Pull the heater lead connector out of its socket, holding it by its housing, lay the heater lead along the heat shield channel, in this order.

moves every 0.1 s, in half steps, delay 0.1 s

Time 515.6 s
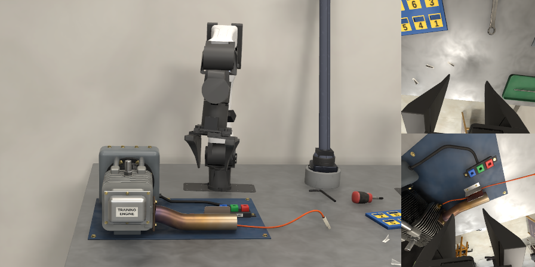C514 R514607599491599487599507486060 L671616587499600501600501503075

hold
hold
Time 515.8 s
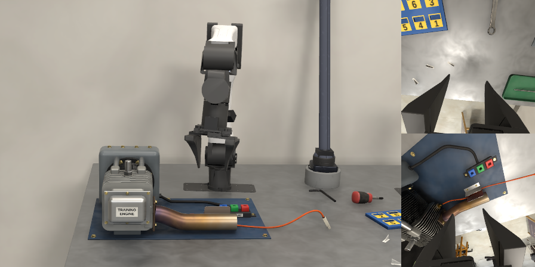C514 R514607599491599487599507486060 L671616587499600501600501503075

hold
hold
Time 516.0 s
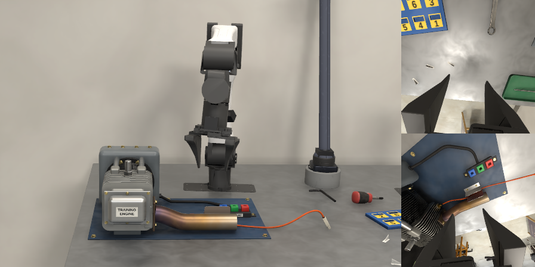C514 R514607599491599487599507486060 L671616587499600501600501503075

done
